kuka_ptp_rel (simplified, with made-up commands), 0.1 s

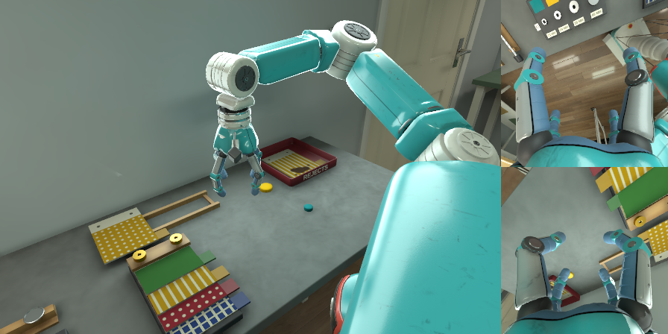R joints 114 61 -85 109 116 -87 84, 414 -172 170, 1 0 -100, 97 -26 1, 74, tips 0 -44 123, 44 0 123, 0 44 123, -44 0 123. L joints 119 78 -78 85 -62 115 -52, 429 358 320, 0 0 -100, 0 -100 0, 126, tips 0 73 123, 73 0 123, 0 -73 123, -73 0 123. Torso joints 360. Base. Camera 118 292 519, 43 -75 -50, -88 -48 -4

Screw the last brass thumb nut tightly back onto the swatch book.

END
